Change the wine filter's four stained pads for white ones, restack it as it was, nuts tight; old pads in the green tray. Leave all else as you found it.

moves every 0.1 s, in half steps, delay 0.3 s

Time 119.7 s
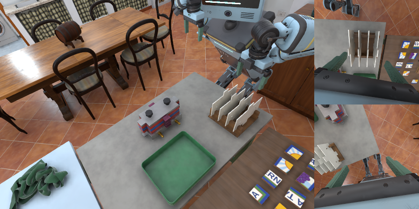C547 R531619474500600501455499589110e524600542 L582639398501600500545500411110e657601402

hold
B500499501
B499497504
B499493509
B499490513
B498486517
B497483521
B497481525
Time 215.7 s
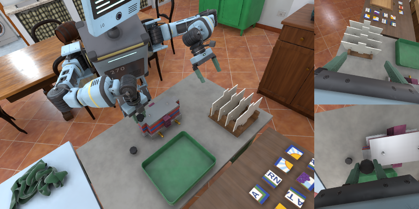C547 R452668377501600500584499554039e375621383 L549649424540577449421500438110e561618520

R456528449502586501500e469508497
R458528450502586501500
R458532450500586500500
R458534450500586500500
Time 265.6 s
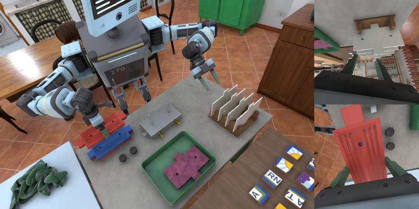C547 R408669370500600500561500421100e334628387 L553657417546566441586483548052e562630517

L528516493493488507500
L516518486e501498491
L507512488500500500500
hold
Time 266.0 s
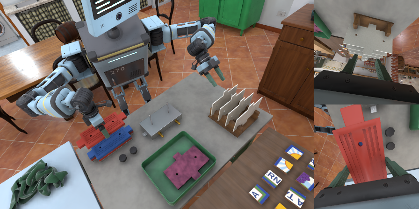C547 R408669370500600500561500421100e334628387 L560658419548564440578500563052e562631523

hold
hold
L505506496
L509514489
L517524480500502500500
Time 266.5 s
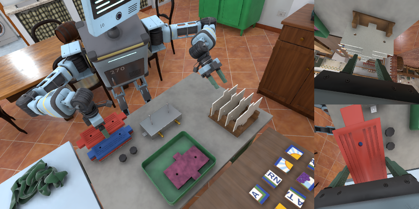C547 R408669370500600500561500421100e334628387 L561660418548564440578500563052e562630522

L522528476
L519526481
L511516486
L507508493
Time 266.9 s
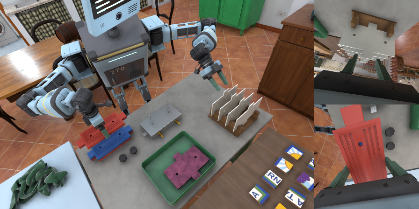C547 R408669370500600500561500421100e334628387 L564663415548564440578500562052e562632520

L501502498502502501477
hold
hold
hold
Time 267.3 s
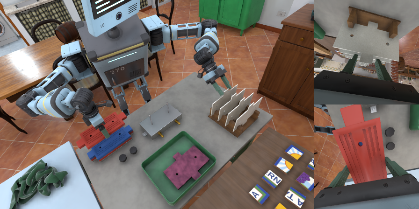C547 R408669370500600500561500421100e334628387 L567667412547565440578500562052e562632519

L502498501
L502488501
L500472500498498499490
L499456502
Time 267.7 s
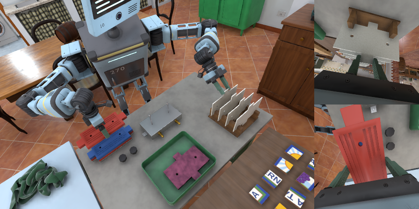C547 R408669370500600500561500421100e334628387 L567666412547565440579500561035e562632519

L495446504501500498500
L482452517502504497500
L465464530504508493500
L457480528510514487500
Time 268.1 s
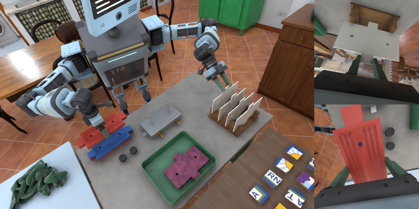C547 R408669370500600500561500421100e334628387 L566658413547565440579499562035e562630519

L451494514517522480500
L440504503525534471500
L428510498532544463500e501490463
L417512498535552458500
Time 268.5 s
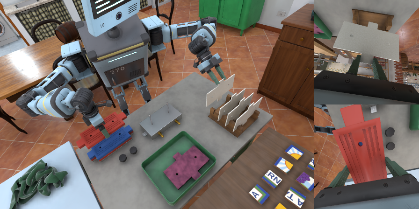C547 R408669370500600500561500421100e334628387 L557653418547565440584487552035e562629520

L412510498538556453500
L412512498541556453500
L412512498540556454500
L412514498538558453500e483480421
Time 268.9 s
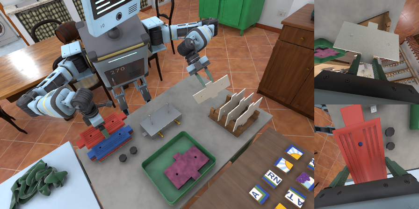C547 R408669370500600500561500421100e334628387 L540655417544567441587452510035e562627509

L412512498538558453500e479472419
L412512498537558455500
L411512496537558455500
L412514498537560455500
